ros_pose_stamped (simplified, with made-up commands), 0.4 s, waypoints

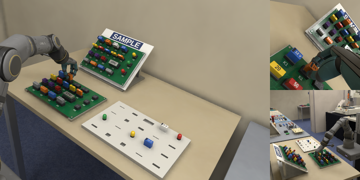R 584 259 37, 2 0 -100, 100 2 2, 10, tips 13 28 105, 20 50 105, 5 50 105. Base. Camera -52 -471 581, 74 43 -52, 57 -81 14
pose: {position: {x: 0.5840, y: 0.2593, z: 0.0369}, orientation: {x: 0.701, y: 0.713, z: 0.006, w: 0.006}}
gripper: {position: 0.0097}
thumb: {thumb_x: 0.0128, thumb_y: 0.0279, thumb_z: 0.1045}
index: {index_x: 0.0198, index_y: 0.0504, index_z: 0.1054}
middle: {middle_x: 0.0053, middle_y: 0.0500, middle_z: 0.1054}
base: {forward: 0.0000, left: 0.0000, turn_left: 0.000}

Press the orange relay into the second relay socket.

pose: {position: {x: 0.5831, y: 0.2590, z: 0.0201}, orientation: {x: 0.701, y: 0.713, z: 0.005, w: 0.006}}
gripper: {position: 0.0000}
thumb: {thumb_x: 0.0145, thumb_y: 0.0475, thumb_z: 0.0971}
index: {index_x: 0.0184, index_y: 0.0419, index_z: 0.1023}
middle: {middle_x: 0.0046, middle_y: 0.0406, middle_z: 0.1011}
base: {forward: 0.0001, left: 0.0000, turn_left: 0.000}
